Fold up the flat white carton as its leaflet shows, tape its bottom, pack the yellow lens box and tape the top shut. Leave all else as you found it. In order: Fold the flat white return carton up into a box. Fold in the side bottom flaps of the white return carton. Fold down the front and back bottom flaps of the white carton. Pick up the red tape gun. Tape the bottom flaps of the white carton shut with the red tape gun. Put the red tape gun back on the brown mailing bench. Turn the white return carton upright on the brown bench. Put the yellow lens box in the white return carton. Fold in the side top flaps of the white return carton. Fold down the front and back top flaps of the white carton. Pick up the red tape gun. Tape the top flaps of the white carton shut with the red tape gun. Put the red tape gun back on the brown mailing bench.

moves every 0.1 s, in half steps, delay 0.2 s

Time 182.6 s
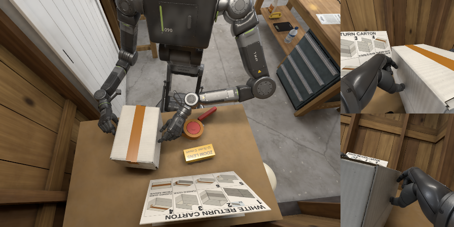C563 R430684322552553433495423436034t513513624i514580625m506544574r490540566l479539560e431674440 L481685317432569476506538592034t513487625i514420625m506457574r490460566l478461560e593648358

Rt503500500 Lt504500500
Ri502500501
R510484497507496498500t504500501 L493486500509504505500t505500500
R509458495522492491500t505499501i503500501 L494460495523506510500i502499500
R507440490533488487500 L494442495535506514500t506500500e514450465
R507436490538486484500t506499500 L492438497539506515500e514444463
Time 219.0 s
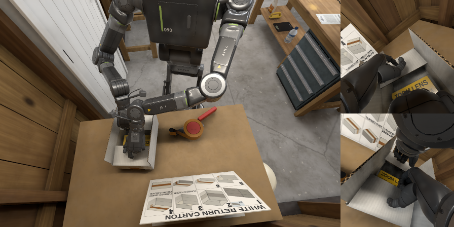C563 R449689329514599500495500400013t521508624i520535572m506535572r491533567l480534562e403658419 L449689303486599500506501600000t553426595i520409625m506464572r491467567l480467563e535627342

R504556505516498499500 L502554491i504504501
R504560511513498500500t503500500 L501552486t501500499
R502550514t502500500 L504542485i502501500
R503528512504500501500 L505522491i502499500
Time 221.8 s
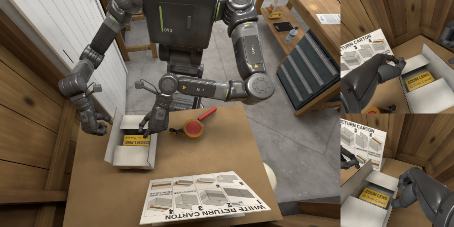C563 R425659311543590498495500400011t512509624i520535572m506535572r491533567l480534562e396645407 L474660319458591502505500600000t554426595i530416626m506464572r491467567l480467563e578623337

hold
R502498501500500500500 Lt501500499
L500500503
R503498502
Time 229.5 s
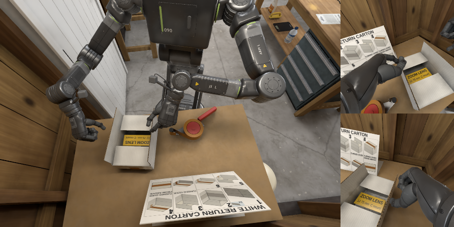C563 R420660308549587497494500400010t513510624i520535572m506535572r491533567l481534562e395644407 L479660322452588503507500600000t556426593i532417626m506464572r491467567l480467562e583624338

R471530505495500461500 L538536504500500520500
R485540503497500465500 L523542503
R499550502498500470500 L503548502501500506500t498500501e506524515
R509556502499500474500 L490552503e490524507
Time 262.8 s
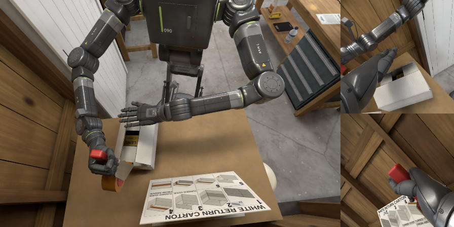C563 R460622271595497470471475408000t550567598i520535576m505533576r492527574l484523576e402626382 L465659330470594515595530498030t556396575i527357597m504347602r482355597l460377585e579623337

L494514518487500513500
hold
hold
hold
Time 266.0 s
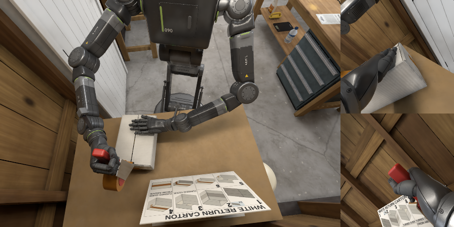C563 R461621271595497470471475408000t548566598i520535576m505534576r492527574l484522574e402626382 L463707334455589503589545494030t555395573i526355595m504345600r482354596l460376584e575653356

Li500503503m500502503r500502502l500501502
Lt501501502l500502502
Lt501501502i500504504m501503503r500503503l500501502
R500504500 Lt502502502
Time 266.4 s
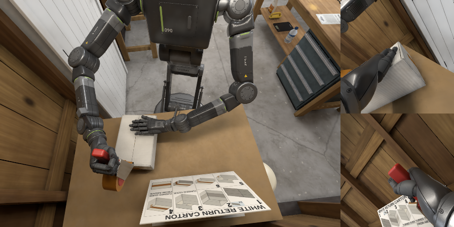C563 R461621271595498470471475408000t548566599i520535576m505534576r492527574l483522573e402626382 L463707334455589503589545494030t556396574i526356596m504345601r482354596l460377585e575653355

R500534500494502501500 Lt500501502r500503503
R500566500490502500500 Lt501501501i500504505r500503503l501503503
R500588500487504497500 Lt501501501i500503504m500503503l501504504
R499582504t498514489 Lr500503504l500500499
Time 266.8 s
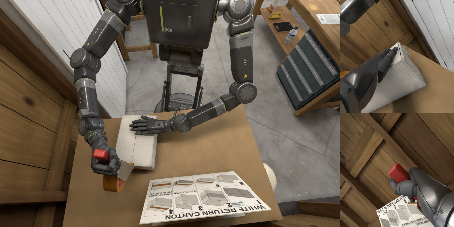C563 R461630271595496470470471409000t549566599i520535576m505534576r492527574l483522573e405631382 L463707334455589503589545494030t557397575i527357597m504346601r482355597l460378587e575653355

R500568523503502500500 Lt500501501r500503504l500500499
R501544538513502500500 Ll500499499
R502522534513500500500 Lt499500501m500503504r500503503
R502508517510500500500 L504516505
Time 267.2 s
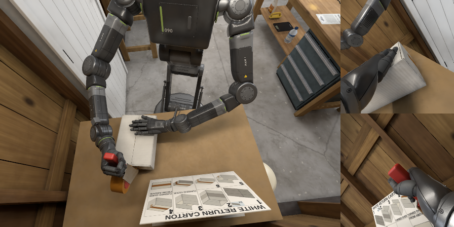C563 R461642274595494468468471410000t549566598i520535576m505535576r492528575l483523574e409639385 L462707334455589503589545494030t556397574i527356597m505346601r483355598l460378586e575653355

Le495492491
hold
R500500503t499515489 Lt500501501l500499499
Rt499515488
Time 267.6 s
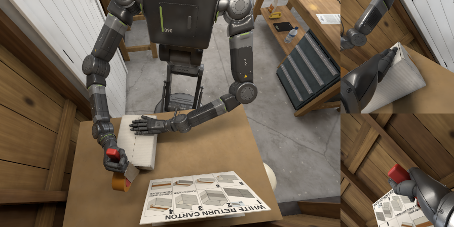C563 R461643276595494469469471409000t549566598i520536576m505535576r492528575l483524575e408640386 L463707334455589503589545494030t556396574i527356597m504346601r482355597l460377585e575653355

R500486503 Lt499501501l500500499
R500466503t499515487 Ll500501501
R500448503 Lt499500502m500504504
R499448504 Li499504504
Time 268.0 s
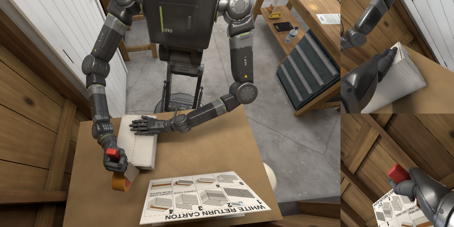C563 R461640276595494469469471409000t550566598i520536576m505535576r492528575l483524575e407639386 L462707334455589503589545494030t555396574i527356597m505346602r483355597l460377585e575653355

R499456504
R500468507 Lt500501501
R501476516504502501500 Lt501501501
R502480527496502502500 Lm500504504r500502503
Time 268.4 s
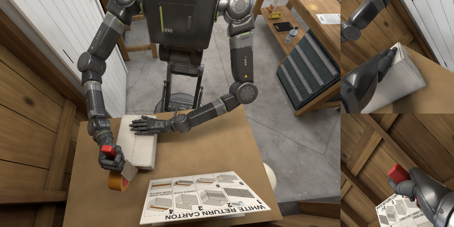C563 R461632276595494469469471409000t551566597i520536576m505535576r492528575l483524575e404636387 L462707334455589503589545494029t555396574i526357597m504347602r482355597l460377585e575653355

R503490545489504501500
R504496564482502504500
R505498572482502501500 Lm500504505l500500499
R504500571486502502500 Lr500503503
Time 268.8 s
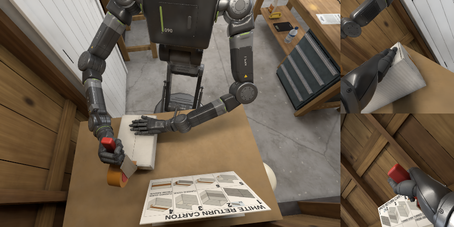C563 R461630284595492470469461414000t551566597i520535576m505535576r492528575l483524575e402641393 L462707334455589503589545494029t555396574i527357597m504347601r482355598l460377585e575653355

R503504568492502501500 Lt501501501l500500499
R503508565493500500500 Ll500500501
R504508564493500500500t497514490 Lr501502502l500500501
R504510566491500498500 Li500504505
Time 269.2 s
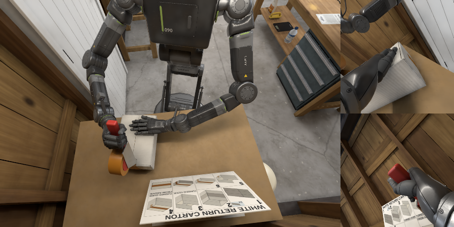C563 R462629297595490470469451419000t551566597i520535576m505535576r492528574l483523574e400647403 L462707334455589503589545494029t555396575i526357597m504346602r482355598l460377584e575653355

R503510568491500498500 Lt502501501
R505510569491500498500t497514489 Li500503504
R505512579490498497500
R506514598488498499500t497515488 Lt502501501
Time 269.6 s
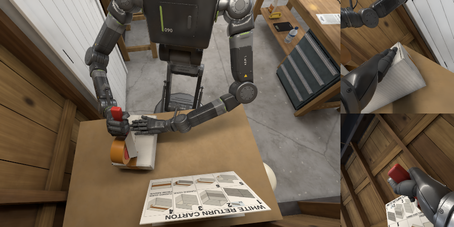C563 R463630310595488471469444423000t551566597i520535576m505535576r492528574l483523574e398651414 L463707334455589503589545494030t556396575i527357597m504346602r482355597l460377585e575653355

R505514595488500499500e502526582 L503504502i500503503
R506512575491500498500e507522563 L503486502500500493500
R504510551492498497500e507514543 L525476497t500501500
R504510541494498498500e503506532 L562476482t499499499i501502502r500501501
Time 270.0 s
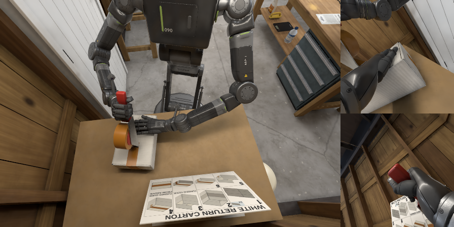C563 R464632328595486472470437429000t551566597i520535576m505535576r492528574l483523574e398656428 L463706334456590503590544495030t557397575i526358598m504348603r483356598l460377585e575651354

R506510542494500498500e503506535 L596484470t498499499i500499499m500499499r499499499
R508510549494500498500e501504538 L610492468i500498497m500497496r499498498
R507514563494500498500 L593494471
R507518583491498498500 L559496472i500498498m500498497r500499499
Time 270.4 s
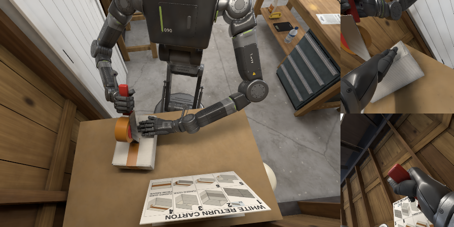C563 R464633336595484473470432433000t551566597i520535576m505535576r492528574l483523574e398657434 L478703330458591503590542495028t556396574i527358599m504349605r482356598l460377585e588648355

R506520588488498499500 L525498477
R504518576490498497500 L508500483
R503516565491500498500 L500500487
R504518561494500498500 L498500486
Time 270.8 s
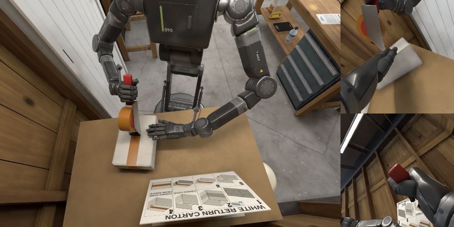C563 R465636352595482475471426440000t551566597i520535576m505535576r492528574l483523574e398656446 L486702325458590503590543494030t555396574i527356597m504347602r482355597l460377585e592648357

R507518560494498498500 L500498487
R505518559494498498500 L500498487
R505518559494498498500 L500500487
R504520561494500498500 L500500487
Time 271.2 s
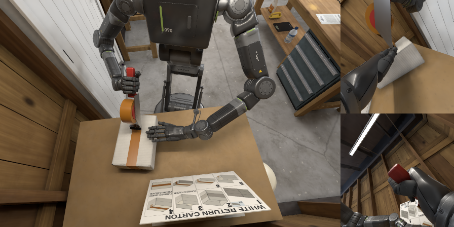C563 R466638364595481477471421446000t551566597i520535576m505535576r492528574l483523574e398654454 L486702323458591503590542494030t555396574i527356597m504347602r482355597l460377585e591648356

R504522564491500498500 L497498488
R504526566488498499500 L491498488
R506528565486498499500 L468498493
R505530562486498499500 L434500497
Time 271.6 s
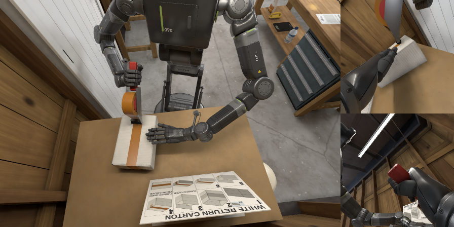C563 R467642376595479479471416454000t551566597i520535576m505535576r492528574l483523574e399652461 L485702320458591503590542494030t555396574i527356597m504347602r482355597l460377585e589648355

R505532556486498499500 L405502503e423502476
R504534554484498501500 L390506506e410502476
R504532551483498499500 L412518506
R505532549481498498500 L449534504
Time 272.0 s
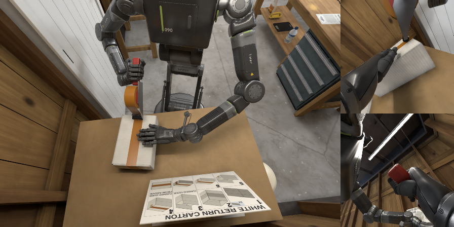C563 R468648388596478482473410466000t551566597i520536576m505535576r492528574l483523574e400652465 L469703320458591503590542494030t555396574i527356597m504347602r482355597l460377585e575649351

R506528548480500500500 L484534501
R509522545476500502500 L499522502m500500501
R507518543473500502500 L503516502t502500500m500501502r500501501l500500499
R505516539472500501500t498515488 Lt502501501l500501500
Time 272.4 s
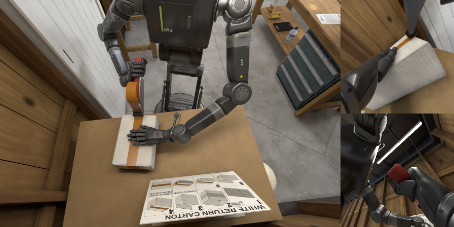C563 R468654398596476486473406481000t551567596i520535576m505535576r492527574l483523573e403654467 L462707321456590503590544495031t555396574i527355595m504345600r482354596l460377585e567652353

R505524536473500502500l502500497 Lt499500501m500503503r500502502
R504536531478500503500t499515487 Lt499500502i500502502r500503503
R502546527479500504500 Lm500503504l500501501
R502550524479500504500t499516487 Li500503503m500503504r501503503
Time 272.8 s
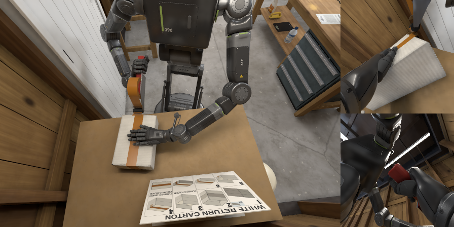C563 R469659406596474489473404496000t553567596i520535576m505535576r492527574l483522573e406656468 L462707321456590503589544495031t556396574i526355595m504345600r482354596l460377584e567652353

R502538517483498502500e525520491 Lt500501501r501503503
R502518507e518514493 Lt499500502r501503504l500500501
Re506506495 L504514501499500494500i500503503
R501498498 Li500503504m500503504
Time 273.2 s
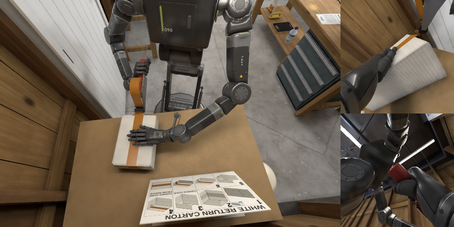C563 R469667410596473492473404505000t555567596i520535576m505535576r492527574l483522573e410660467 L461707321456590503589545495030t555396574i527356596m504345601r482355596l460377585e567652353

R501498498495500504500 Lm500504504
Lt500501501m500503503
Lt499500501m500502502r500503504
R500496497496500502500 Lt501501501m500504504
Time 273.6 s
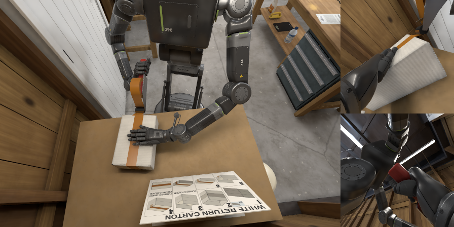C563 R470667410596474492474404506000t555567596i520535576m505535576r492527574l483522573e410660466 L461707321455589503589545495030t555396574i527356596m504346601r482355597l460377585e567652353

Lt501501501
R501510498494498505500 Li500504504m500504505r500502502
R503528502491496511500 Lm500504505r500503503
R504542505488496516500 Lr500502502
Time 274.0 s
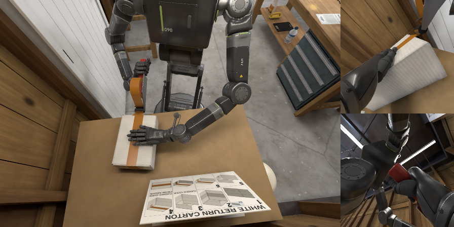C563 R469667410596474493475404507000t555567596i520535576m505535576r492527574l483522573e410660466 L461707321455589503589545495030t555396575i527356597m505346601r482355597l460377585e567652353

R504544505487496517500 Lr500503503
R502534494489496514500
R499516474
R500502470 Lr500503503
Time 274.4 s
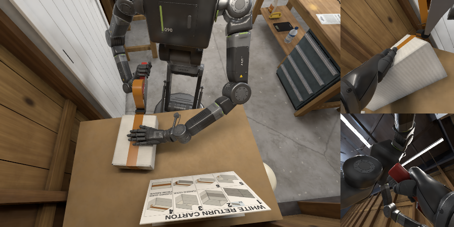C563 R470676411598482497483402512000t555567596i520535576m505535576r492527574l483522573e411662462 L461707321455589503589545495030t555396575i527357597m505346602r483355597l460377585e567652353

R500498480
hold
hold
R501496496
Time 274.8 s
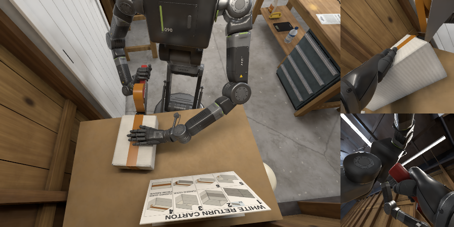C563 R470677408599483497484402511000t556567595i520535576m505535576r492527574l483522573e412663460 L461707321455589503589545495030t555396575i527357597m504346602r482355597l460377585e567652353

R500496493
R501496488
hold
Lt501500500i499503504m500505504
hold
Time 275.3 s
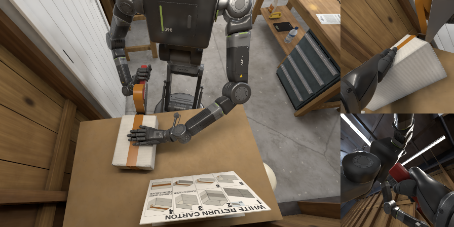C563 R470677407599483497484402511000t556567595i520535576m505535576r492527574l483522573e412663459 L461707321455589503589545495030t555396575i527357597m504346602r482355597l460377585e567652353

Lt502501500
Li500503504
R499500494 Li500503503m500503504
R500506493498500503500 L506516502i500502502
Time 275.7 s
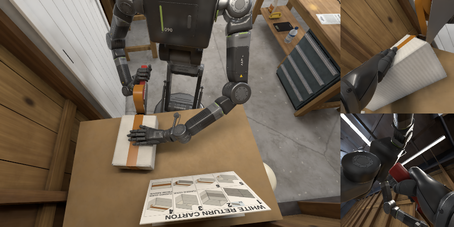C563 R470677407599483497484402511000t556567595i520535576m505535576r492527574l483522573e412663459 L461707321455589503589545495029t555396574i526356597m504347601r482355597l460377585e567652353

R500500487503500502500 Lt501500501i500504504
R499484482512500501500 Li500503503m500505506r501503504
R500468477516498499500
R500464477517498501500 Lt501500500i501502502
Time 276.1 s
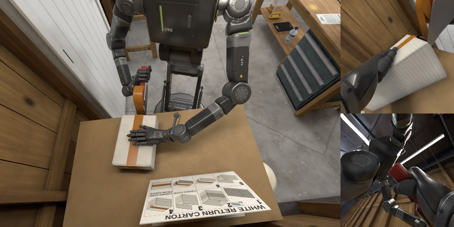C563 R470677405599484495484401506000t556567595i520535576m505535576r492527574l483522573e411663459 L461706321455589503589545495030t556396575i526357597m504347602r482355598l460377585e567652353

R501464476517500501500
R499464474517500501500 Lr501502502
R498462473517500501500 Lt498499500i501502501m501504504
R498462473517500501500 Li501502501
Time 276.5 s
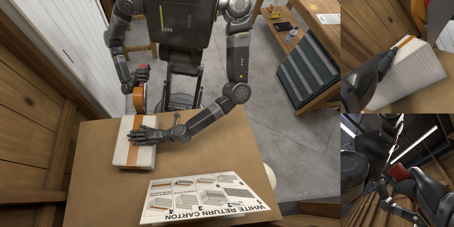C563 R470670401598483494483402491000t556567595i520535576m505535576r492527574l483522573e408660461 L461706321455589502589545495030t558397574i526357598m504347602r482355598l460377585e567652353

R499464472517500501500 Lt501500500i501502501
R499464469517500501500 Lt502501501i501501500
R498464466519500502500 Li501500499
R500466464519502502500 Li501500498
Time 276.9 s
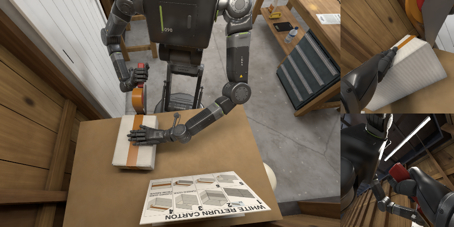C563 R469663395598484492482404478000t556567595i520535576m505535576r492527574l483522573e405658462 L461706321455589503589545495030t557397574i527357597m504347602r482355598l460377585e567652353

R498462456523502500500 Lt500500501i501499497
R498454440528502499500 Lt498500500i501498496m500504505
R497458445527500501500 Li501499496
R498474466 Lt497499501i501497494
